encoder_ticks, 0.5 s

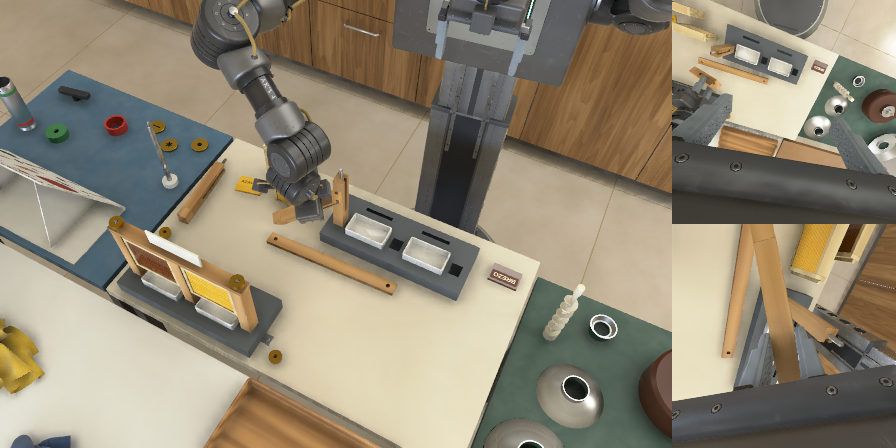R joints 95 22 -122 91 -72 29 38, 445 -225 233, -46 -1 -89, -79 -45 41, 25. L joints 142 7 -91 120 -63 47 -146, 316 19 579, 0 0 -100, 0 100 0, 110. Torso joints 905. Base. Camera 1123 95 1210, -54 -22 -82, -36 93 -1
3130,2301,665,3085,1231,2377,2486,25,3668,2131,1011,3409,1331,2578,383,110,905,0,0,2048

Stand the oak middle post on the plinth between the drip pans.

3091,2208,674,3028,1265,2562,2194,0,3668,2130,1012,3409,1331,2578,384,110,905,0,0,2048
